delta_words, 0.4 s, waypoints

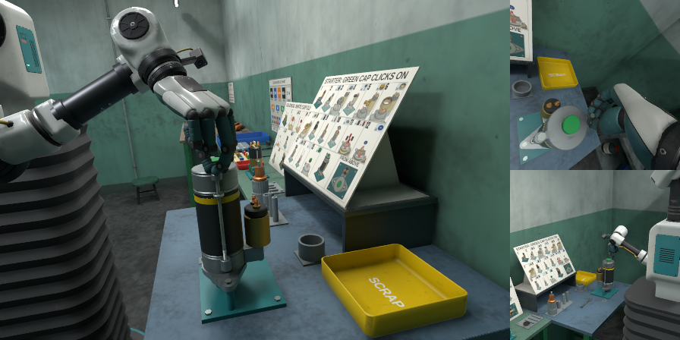R -70 110 467, 2 100 -1, 82 -3 -57, 6, tips 15 37 124, 24 58 125, 6 58 126, -10 40 66, -21 40 59. Base. Camera 361, -2 25 97, 100 7 0

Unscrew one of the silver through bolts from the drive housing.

R down 1 tipaway 0 close 6t501506499i499495499m500495499r500500500l500500500 B500500500
